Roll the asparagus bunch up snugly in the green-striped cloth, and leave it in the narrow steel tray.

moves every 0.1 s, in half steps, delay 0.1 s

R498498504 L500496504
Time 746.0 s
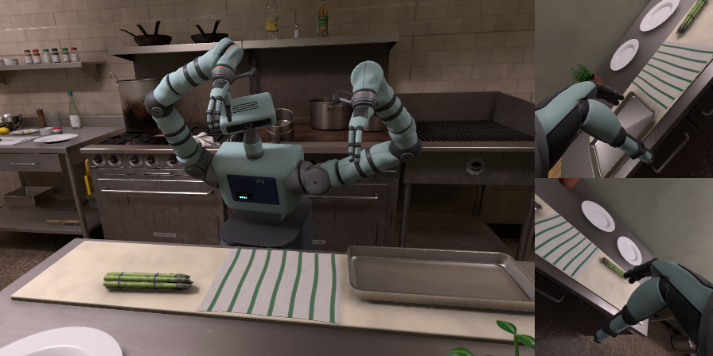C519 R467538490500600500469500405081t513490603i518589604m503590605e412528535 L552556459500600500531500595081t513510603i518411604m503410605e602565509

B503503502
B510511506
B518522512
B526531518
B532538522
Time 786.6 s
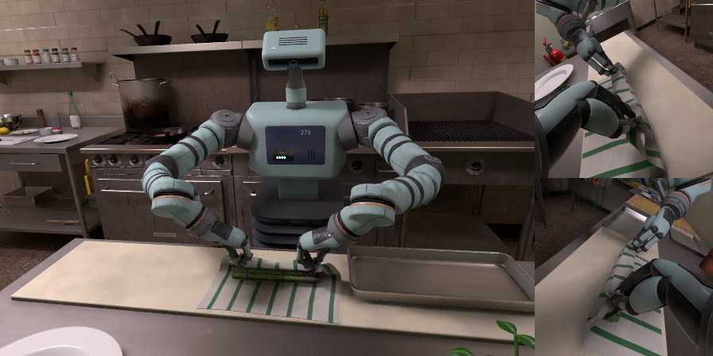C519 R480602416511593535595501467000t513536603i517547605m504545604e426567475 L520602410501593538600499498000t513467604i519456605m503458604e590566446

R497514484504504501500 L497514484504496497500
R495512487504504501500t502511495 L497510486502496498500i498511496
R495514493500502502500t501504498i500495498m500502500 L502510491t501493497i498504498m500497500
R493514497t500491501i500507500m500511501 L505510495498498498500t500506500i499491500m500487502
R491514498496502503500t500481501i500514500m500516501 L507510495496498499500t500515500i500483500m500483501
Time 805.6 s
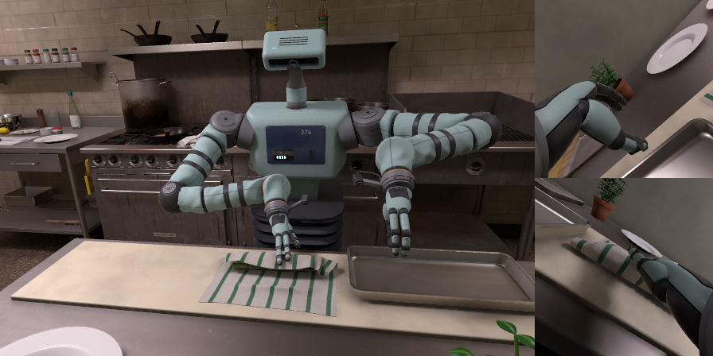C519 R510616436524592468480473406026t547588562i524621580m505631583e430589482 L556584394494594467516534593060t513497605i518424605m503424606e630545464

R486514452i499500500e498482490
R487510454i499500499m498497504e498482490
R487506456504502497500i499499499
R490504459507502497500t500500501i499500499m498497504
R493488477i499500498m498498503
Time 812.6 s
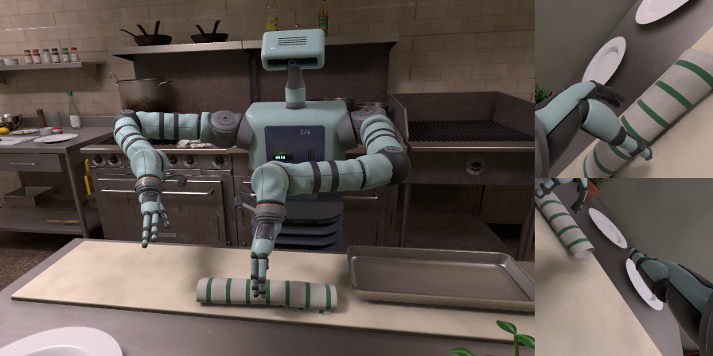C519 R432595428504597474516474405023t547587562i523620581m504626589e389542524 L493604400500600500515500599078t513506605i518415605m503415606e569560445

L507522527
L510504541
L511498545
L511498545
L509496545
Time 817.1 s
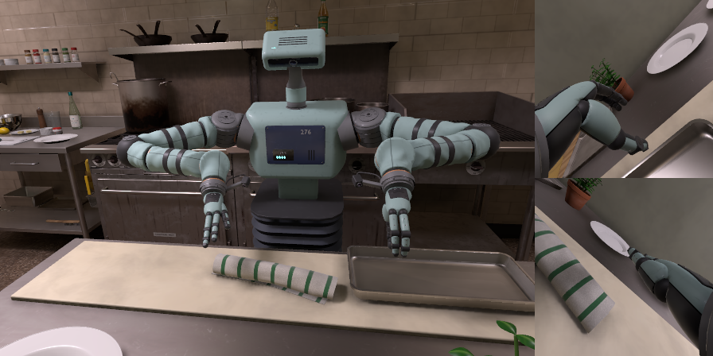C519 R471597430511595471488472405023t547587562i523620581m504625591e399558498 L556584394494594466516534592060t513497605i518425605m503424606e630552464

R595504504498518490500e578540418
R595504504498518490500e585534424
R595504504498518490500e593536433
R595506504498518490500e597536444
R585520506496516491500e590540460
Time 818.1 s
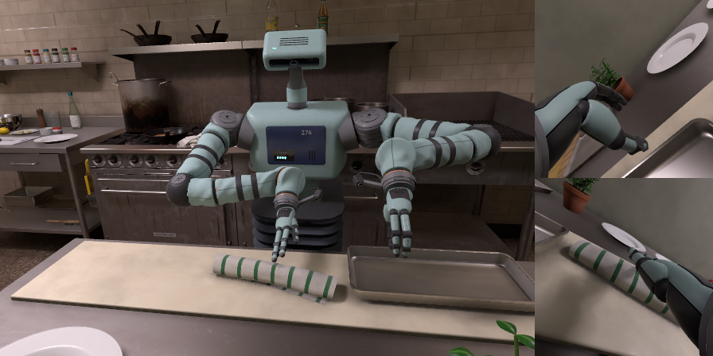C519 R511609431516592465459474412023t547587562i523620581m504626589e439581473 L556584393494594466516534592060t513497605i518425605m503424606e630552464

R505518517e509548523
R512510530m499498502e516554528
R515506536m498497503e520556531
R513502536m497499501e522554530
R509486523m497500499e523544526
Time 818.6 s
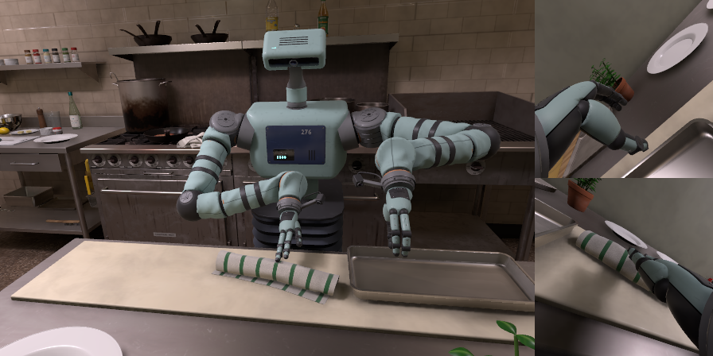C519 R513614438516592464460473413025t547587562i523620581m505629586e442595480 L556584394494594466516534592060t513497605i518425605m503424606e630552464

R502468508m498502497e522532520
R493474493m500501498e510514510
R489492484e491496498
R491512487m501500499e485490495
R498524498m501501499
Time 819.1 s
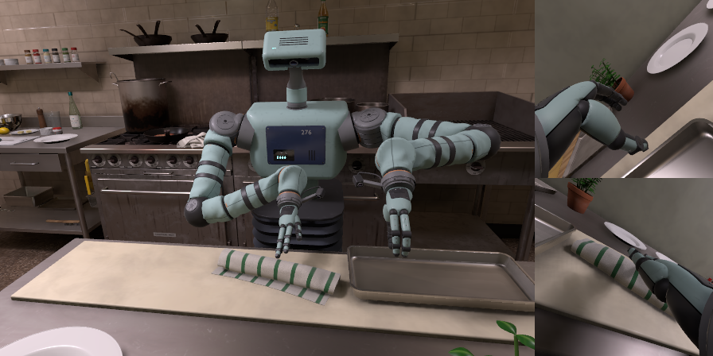C519 R513610437516592465460474412024t547587562i523620581m503626589e446602485 L556584394494594466516534592060t513497605i518425605m503424606e630552464

R505516515
R510510531m499501499
R515506536m498500499
R515500536m497499500
R509484525m497499499e527530525
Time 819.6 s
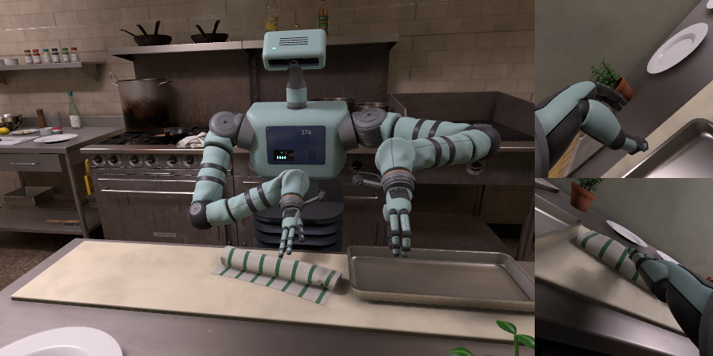C519 R515614441516592464460473412026t547587562i523620581m505630584e447606488 L556584394494594466516534592060t513497605i518425605m503424606e630552464

R500464512m498500498
R494450499m500500499
R484444489500498500500m501501498 L495496505502500500500t500498500i500502500m500502500
R457452486501492504500m501501499 L478500510509502496500t500496500i500504500m500504500
R428466484500486508500m501501499e419464481 L457506519517504495500
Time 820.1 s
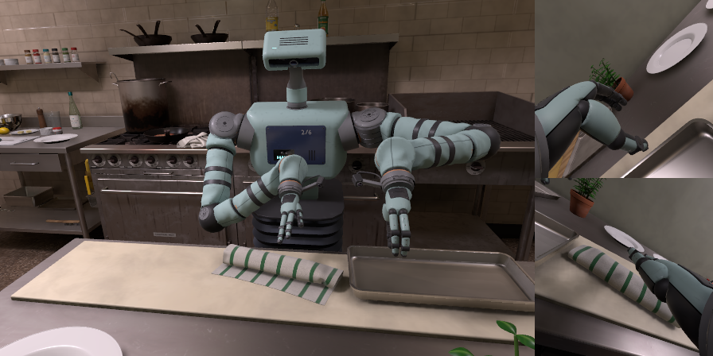C519 R513604443517593466461474411024t547587562i523620581m503626589e454610491 L556584394494595468517533593059t513497605i518425605m503425606e630552463

R411478483500484510500e383446486 L434510527525506491500i500502500m500501499
R405486484502482510500m500501498e374438504 L419512534531508490500t500490500i500506500m500504499
R406488486502482510500e378436522 L416512537535510489500t500499500i500501500m500501500
R406486486502482510500 L416514539537510489500t500493500i500505500m500503500
R407486485502482510500m500502498 L416514539535510489500t500504500i500497500m500499500
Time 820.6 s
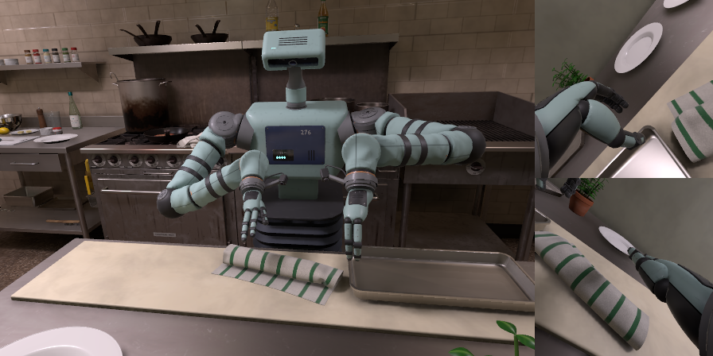C519 R488599437513594469479472406024t547587562i523620581m504628587e425597491 L536589402501600496525504597047t513490605i518431605m503429605e615551453

R407488485502482510500m500501499 L416516539535510489500
R406490486502482510500 L416516537535508489500
R405490484500480510500 L416516537535508489500
R407490485500480510500 L419516536533510490500
R407488485502482510500 L427514533531508490500
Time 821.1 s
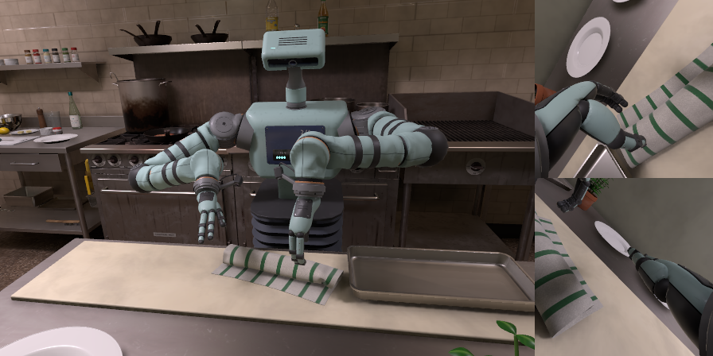C519 R462597431509596472500472404025t547587562i523620581m504629586e401581506 L512594412512595529532468589052t513493605i518428605m503429605e589549444

R414488486502484510500 L446510525523506493500
R422488487500484510500 L467506519514504497500
R443490489500488508500 L486502511506502499500
R464494495501492504500
R485496499
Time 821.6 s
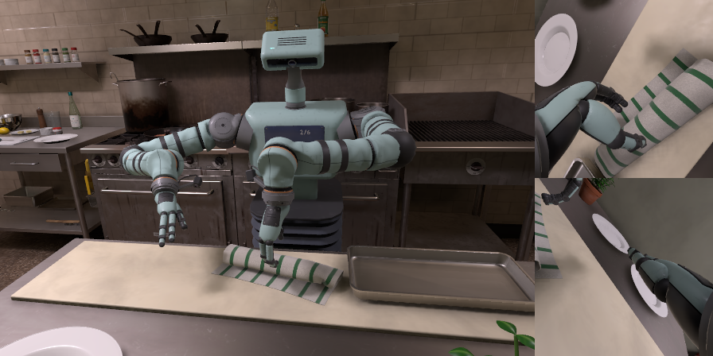C519 R441595427505596474516474405025t547587562i523620581m504629586e391569519 L500597417518588543534453581052t513493605i518428605m503429605e571549444

R498496500
hold
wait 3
R505496503
R507496503
hold
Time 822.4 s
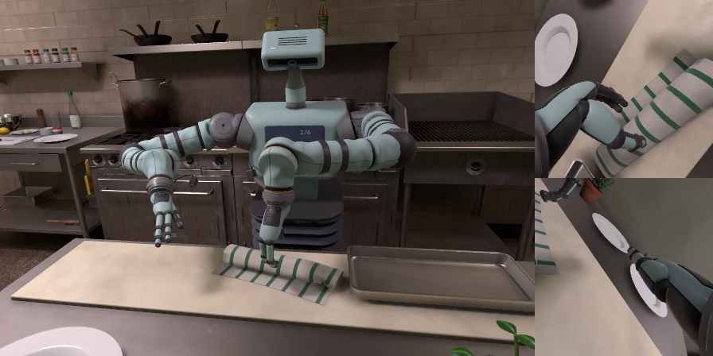C519 R439595427505597474517474405025t547587562i523620581m504629586e391568520 L501597417518588543534453582052t513493605i518428605m503429605e571549444

hold
hold
L505512507t500498500i500501500m500501500
L508528511500502500500t500494500i500504500m500502500
L511532512t500499500i500501500m500501500
L509532515500502500500t500501500m500499500
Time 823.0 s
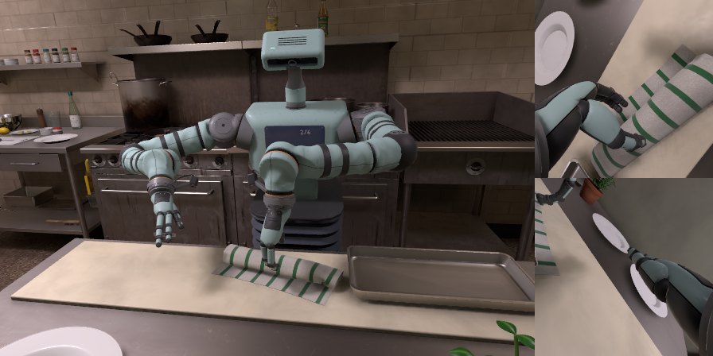C519 R440595427505597474517474405025t547587562i523620581m504629586e391568520 L501599418518588543534453581051t513492605i518429605m503429605e572551444

L509532513500502500500i500498500m500499500
L508528511500502502500t500498500i500503500m500503500
L506516509t500492500i500509500m500509500
Lt500489500i500512500m500512500
L505498503t500489500i500512500m500512500
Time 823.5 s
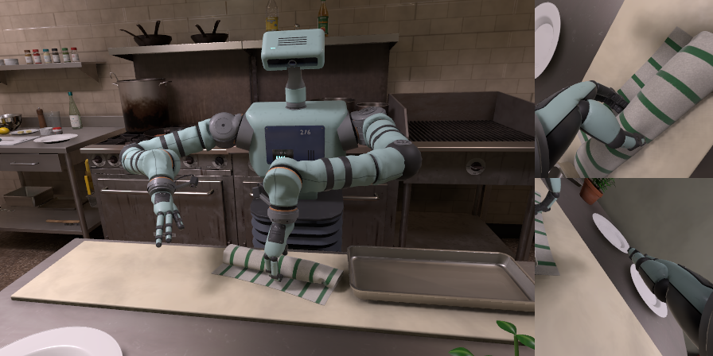C519 R440595427505597475517474405025t547587562i523620581m504629586e391568520 L503608421519588543536453581048t513491605i518431606m503430605e575556444

L505498503t500496500i500506500m500505500
Lt500500499i500506499m500506499
L503498504t500492498i500506498m500503499
L503498504t501483496i500511497m500505498
Lt502474494i500515496m500507498
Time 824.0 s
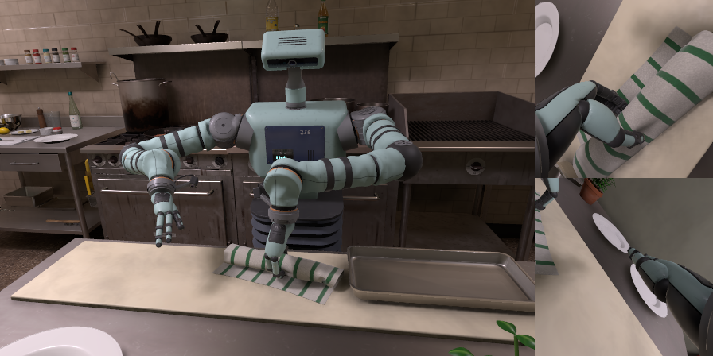C519 R440595427505597475517474405025t547587562i523620581m504629586e391568520 L503609422519588543536453581035t513488605i518441606m503441605e575556444

Lt502473494i499516496
hold
hold
L502498500i500517495m501508497
L498498490500492500500
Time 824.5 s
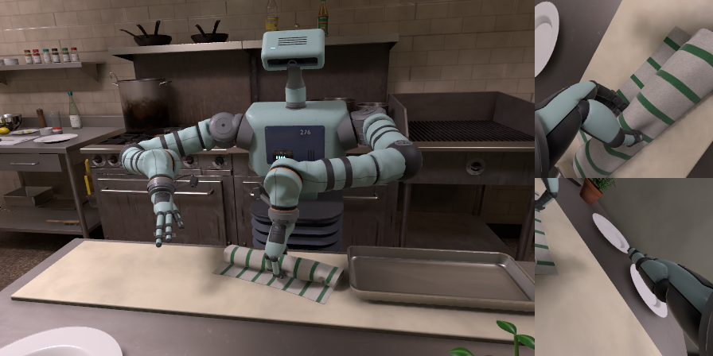C519 R440595427505597475517474405025t547587562i523620581m504629586e391568520 L503609422519588543536453581033t513486605i517440606m503440606e575556444

L495496476500482500500t501474493
L492496471500478500500
L492498471500478500500
L493496473498480500500
L494496479498482500500
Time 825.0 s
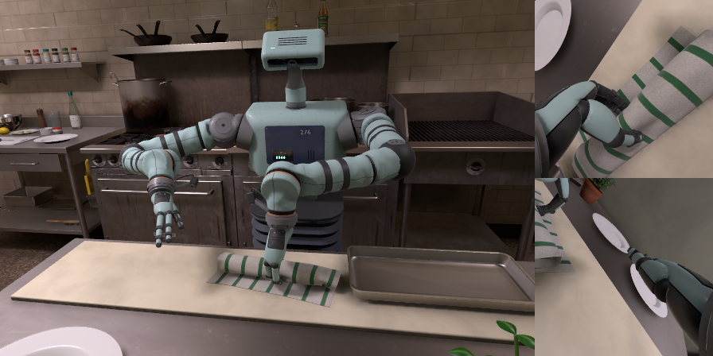C519 R440595427505597475517474405025t547587562i523620581m504629586e391568520 L501609415512588546523452585033t512486605i518440606m504440605e571556444

L499492494498488500500
L504488511
L508488521
L507492525
L505496517
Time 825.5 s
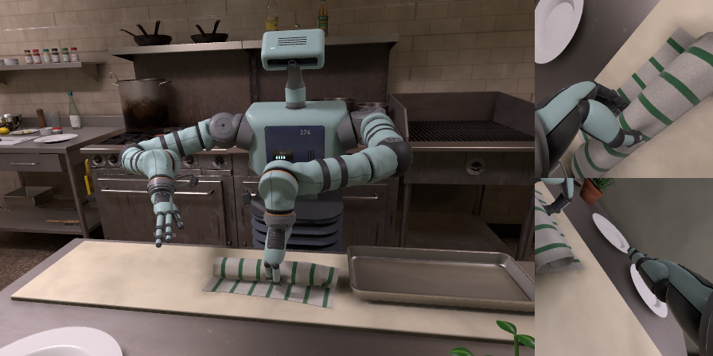C519 R440595427505597475517474405025t547587562i523620581m504629586e391568520 L500607415508589546515454587033t512486605i518440606m504440605e570554444

hold
hold
hold
hold
hold
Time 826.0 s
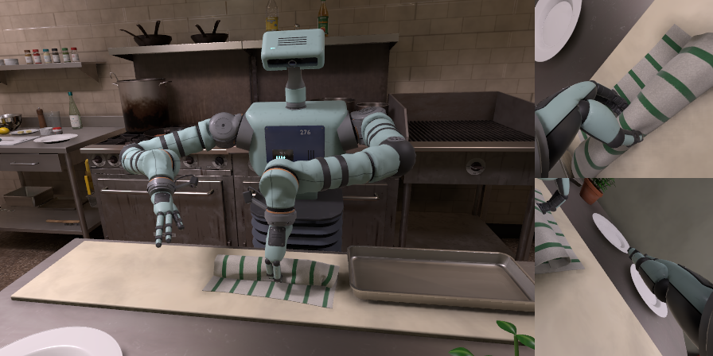C519 R440595427505597475517474405025t547587562i523620581m504629586e391568520 L501608416508589546515453587033t512486605i518440606m504440605e571554444

L503492504
hold
hold
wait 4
L504498511
L508498521
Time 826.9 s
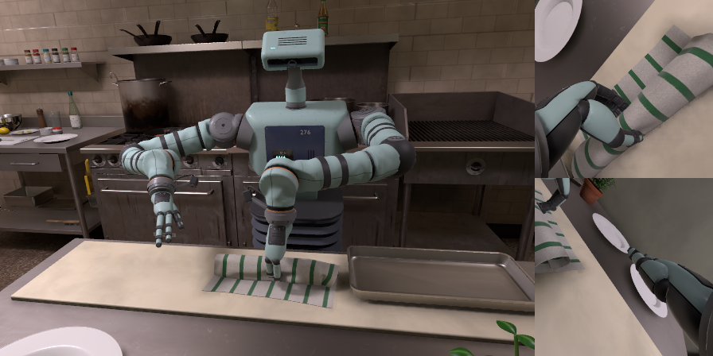C519 R440595427505597475517474405025t547587562i523620581m504629586e391568520 L501607417508589546515453587033t512486605i518440606m504440605e571554444

L509498523
L506498521
L506500521502500500500
L506502519
hold
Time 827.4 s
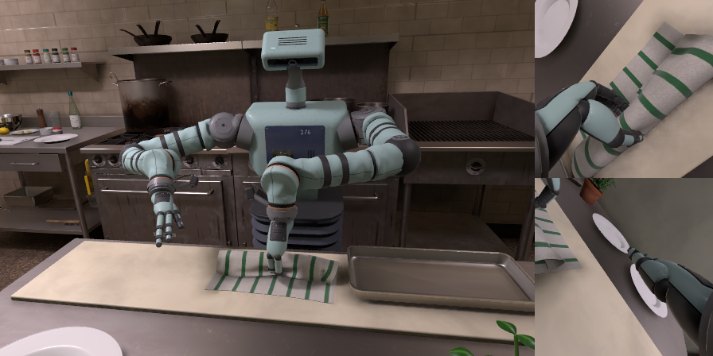C519 R440595427505597475517474405025t547587562i523620581m504629586e391568520 L502608422508588546515453587033t512486605i518440606m504440605e574553444

L503498504
hold
hold
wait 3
L500498488
L497498472
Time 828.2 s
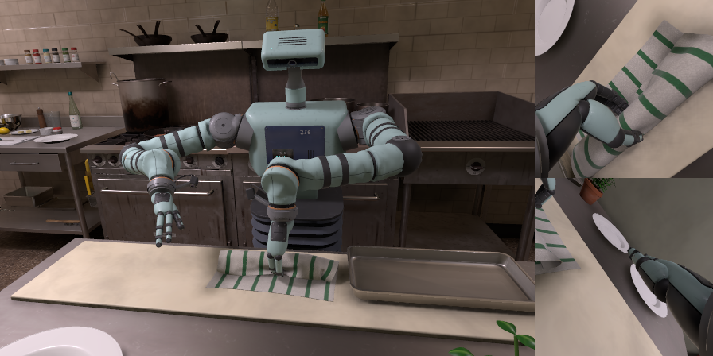C519 R440595427505597475517474405025t547587562i523620581m504629586e391568520 L502608423508588546515453587033t512486605i518440606m504440605e575554444

L495498464
L494498460
L494496460
L495496466496500501500
L499496486480500504500
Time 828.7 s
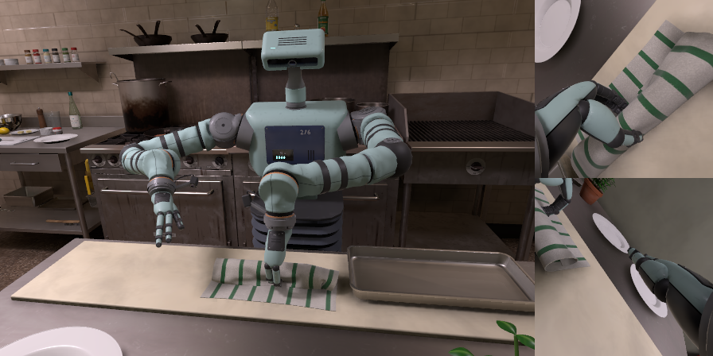C519 R440595427505597475517474405025t547587562i523620581m504629586e391568520 L500609414508588547515452587033t512486605i518440606m504440605e569555444

L503494506463500507500
L505492517457500510500
L508494519457500510500
L505494517459500508500
L503496516459500508500
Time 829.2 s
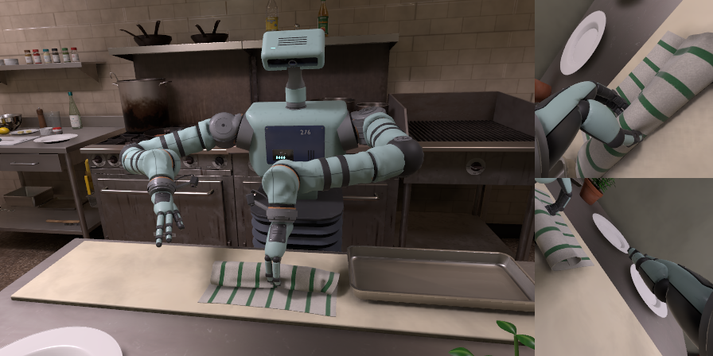C519 R440595427505597474517474405025t547587562i523620581m504629586e391568520 L500608412504598521517479596033t512486605i518440606m504440605e577554444

L505500515459500508500
L505502515459500508500
L505504515459500508500
L505504515459500508500
R502498500 L505506515461500508500
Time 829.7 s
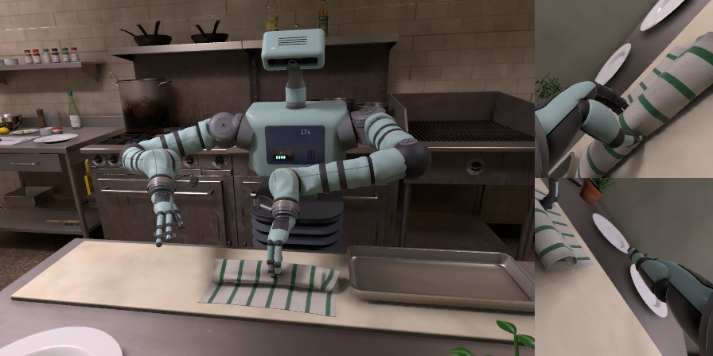C519 R440595427505597474517474405025t547587562i523620581m504629586e391568520 L500608415496597476517525595033t512486605i518440606m504440605e580556444

L505506513465500507500t502475494
L503504507478500504500t502481496i499511497m500504499
Lt501494499i499500499m500497500
L502498500t500503500i500492500m499492500
Lt500505500i500492500m499492500
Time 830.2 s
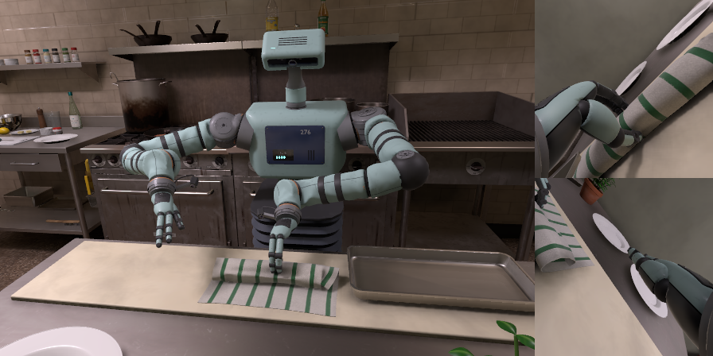C519 R440595427505597475517474405025t547587562i523620581m504629586e391568520 L501608417491587452516549586034t512485605i518439606m504439605e580563445

Lt500506500i500492500m500493500
L504494501i500496500m500497500
Li500499500
Lt501500500m500501500
Li500501500
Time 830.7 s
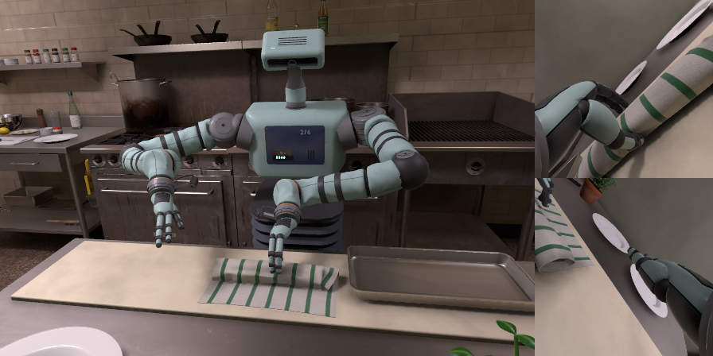C519 R440595427505597474517474405025t547587562i523620581m504629586e391568520 L501608417492588452516548586048t512491604i518431605m503431605e580563445

Lt500499500
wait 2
L503494504512500498500t500503500i500498500m500497500
L503490504526500495500i500497500
L502490502531500494500t500505500i500495500m500495500
L502492500533500493500t500502500i500498500m500498500
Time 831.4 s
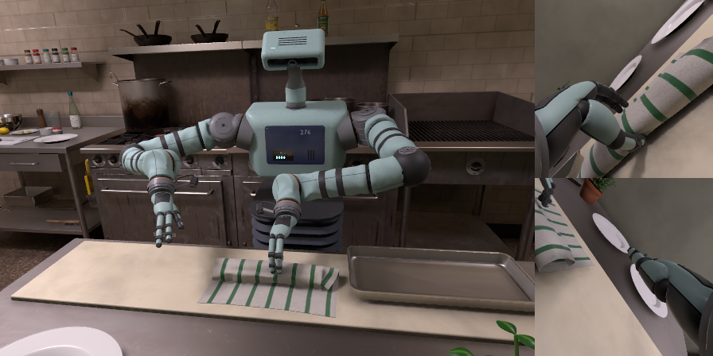C519 R440595427505597474517474405025t547587562i523620581m504629586e391568520 L501607417494593464516537592051t513492605i518429606m503429605e581561444

L502490498535500493500t500505500i500495500m500495500
L501490496535500493500m500496500
L498492492535500493500
L498494492537500493500t500499500i500501500m500501500
L500494492537500493500
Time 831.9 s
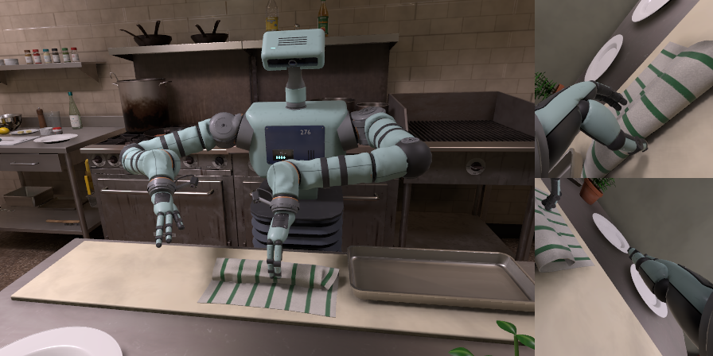C519 R440595427505597474517474405025t547587562i523620581m504629586e391568520 L501606416500600498518502598061t512497605i518424606m503424605e580555444

L500496492535500493500m500503500
L501498494535500493500t500498500m500501500
L501500496537500493500t500492500i500504500m500502500
L502502498535500493500t500496500m500505500
L502504498529500494500t500496500i500504500
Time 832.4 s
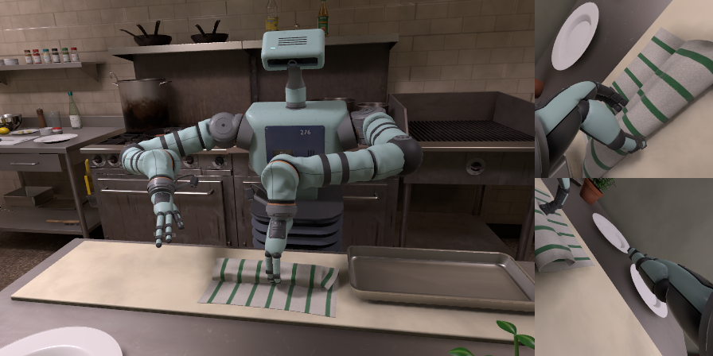C519 R440595427505597475517474405025t547587562i523620581m504629586e391568520 L500606415505595530517470594055t513494605i518426606m503426605e575553444

L502502500522500496500t500496500i500504500m500505500
L504502501514500497500i500505500m500505500
L503504504508500498500t500496500m500505500
L503504504t500494500i500507500m500507500
L504502501t500490500i500511500m500511500
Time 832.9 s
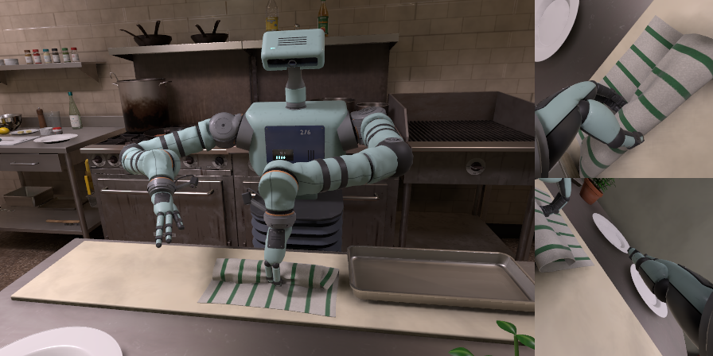C519 R440595427505597475517474405025t547587562i523620581m504629586e391568520 L500608416509587548515451586041t513487605i518434606m503434605e570555444

Lt500495499i500504499m500502499
L502498502t501485497i500509498m500505499
Lt502475493i499515496m500508497
L502498502m500509498
L502498502496500501500
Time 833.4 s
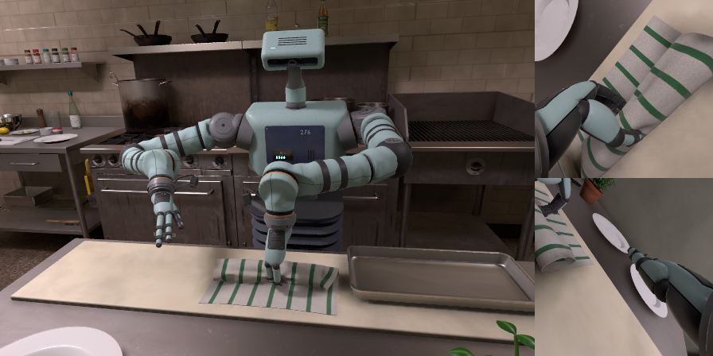C519 R440595427505597474517474405025t547587562i523620581m504629586e391568520 L501608416509587548515451586034t513484604i518438605m503438605e570555444

L503496506480500504500
L506494511465500507500
L507494515459500508500
L505494517457500510500
L503494518457500510500i500516496
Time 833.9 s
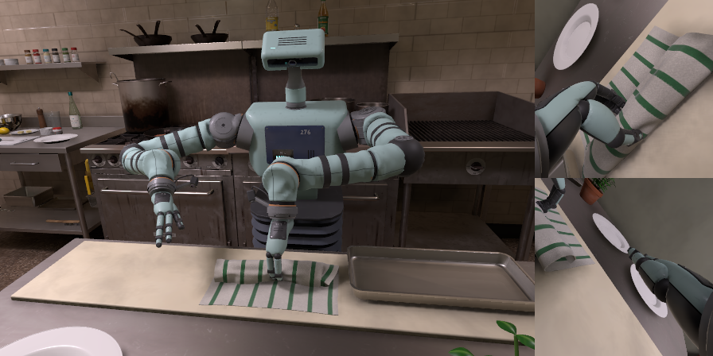C519 R440595427505597474517474405025t547587562i523620581m504629586e391568520 L501608417505597523517477596034t513484604i517437606m503439605e576554444

L505496517457500508500t501476494
L505496517457500508500
L506498519457500510500
L506498521457500510500
L506498521457500508500
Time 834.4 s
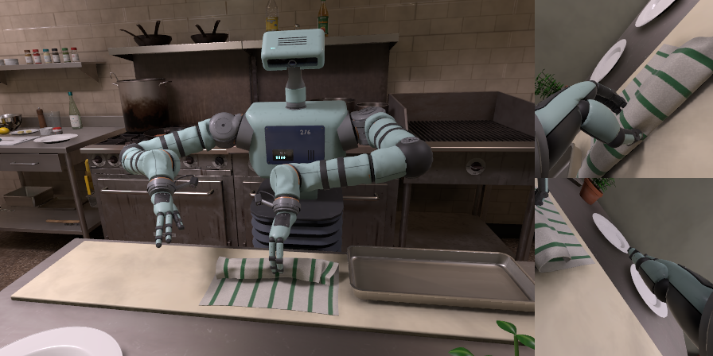C519 R440595427505597475517474405025t547587562i523620581m504629586e391568520 L502608420497598481517519597034t513484604i518437606m503439605e581555444

L507502525459500508500
L505502527463500507500m501509498e489532504
L503500518476500505500e490520502
Le496506501
L502498502i499517496m500509497
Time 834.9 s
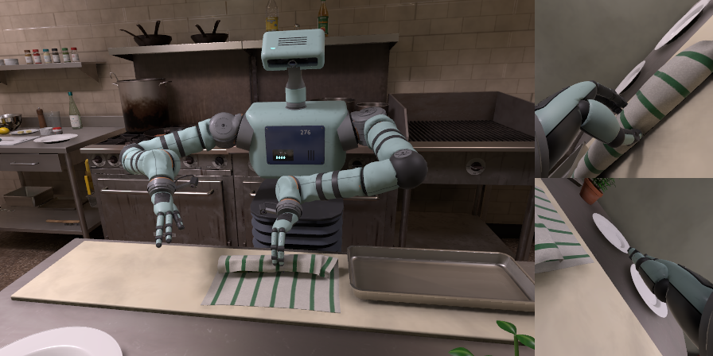C519 R440595427505597475517474405025t547587562i523620581m504629586e391568520 L502608424492587452516549586034t513484604i518437606m504439606e579562445

hold
hold
hold
L501496496518500497500
L500494490537500493500
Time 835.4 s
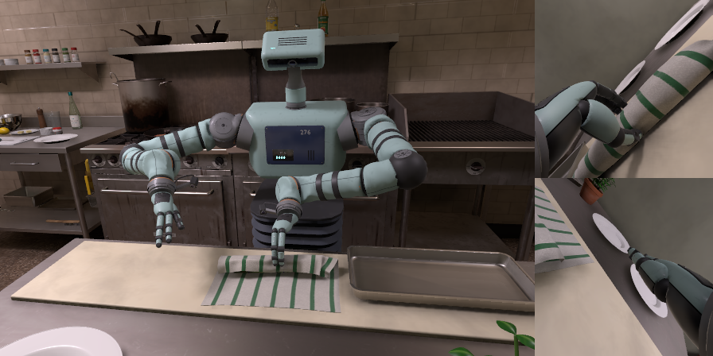C519 R440595427505597475517474405025t547587562i523620581m504629586e391568520 L502608424492588454516547587034t513484604i517437606m503439606e579562445

L500494488543500492500
L500494488543500492500
L500496488545500491500
L500498488545500491500
L500500488543500492500
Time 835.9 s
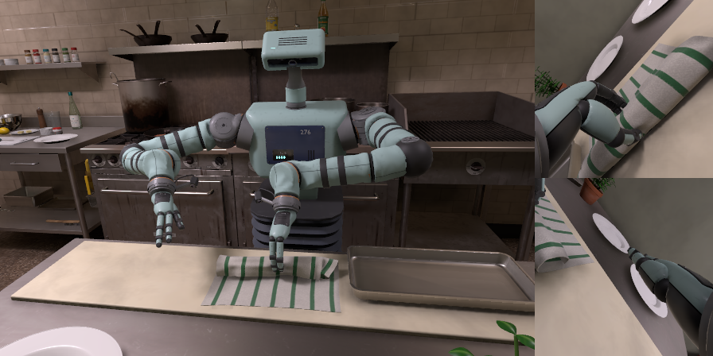C519 R440595427505597474517474405025t547587562i523620581m504629586e391568520 L502608422498599490517510598034t513484604i517437606m503439606e581555444

L500502488543500492500
L500504488545500491500
L500504488545500491500
L498506490541500492500
L498504492537500493500
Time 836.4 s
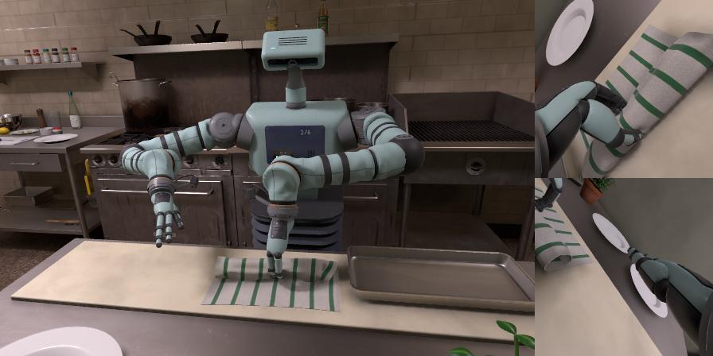C519 R440595427505597475517474405025t547587562i523620581m504629586e391568520 L501608418506593537516463591034t513484604i517437606m503439606e576553444

L501502496521500494500t501484497i500511498m500504499
L504498499506502497500t500498500i500500499m500496500
L505496503t500508500i500492500m500490500
L505494503t500509500i500491500m500489500
Lt500510500i501491500
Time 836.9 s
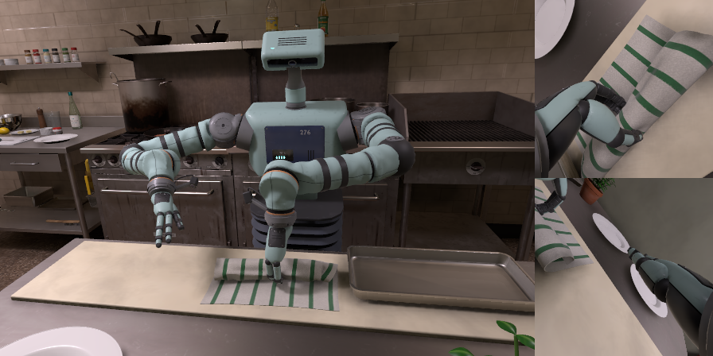C519 R440595427505597474517474405025t547587562i523620581m504629586e391568520 L501608418509587549516450585041t513487605i517433605m503433606e571554444

L502494502t500505500i500496500m500497500
L502494502i500499500
L502490500i500501500
L500474490t500499500
L500458480t500503500i500497500m500497500
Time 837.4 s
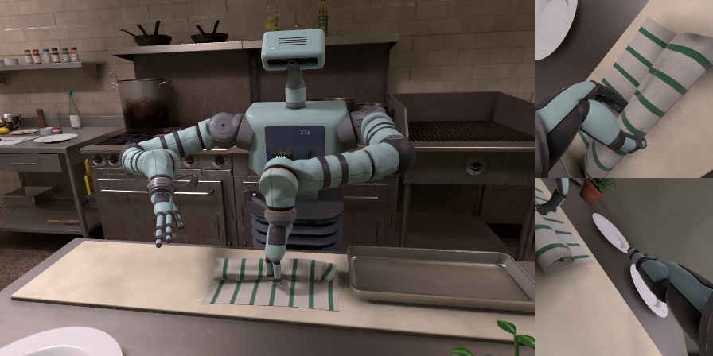C519 R440595427505597475517474405025t547587562i523620581m504629586e391568520 L501607418509587549515450585054t513494605i518428606m503428606e571553444

L507450474496498501500m500496500
L523448471490500502500
L552456472476500505500
R509496502 L578466472465500509500
R531498504500502498500 L593472474461500510500
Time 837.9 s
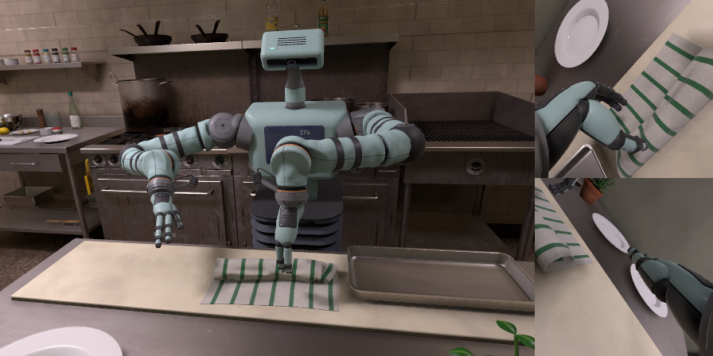C519 R440595427505597475517474405025t547587562i523620581m504629586e391568520 L508594409507593537516462591059t513496605i518425606m503424606e576546444

R558504505499506494500 L593474476461500508500
R580508505500510492500 L591476476463500507500
R597512506500510488500 L591478474463500507500
R605512508500510488500 L591480474463500507500
R605512508500512488500 L591480476463500507500
